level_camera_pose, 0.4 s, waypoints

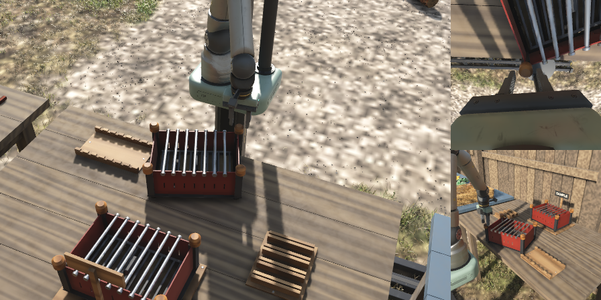R 81 1026 1234, 0 100 0, -97 0 25, 44. Base. Camera 1189, 2 68 73, 100 -3 0
R520756559500600500403500525044 B500500500

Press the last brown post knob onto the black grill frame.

R520755558500600500403500525044
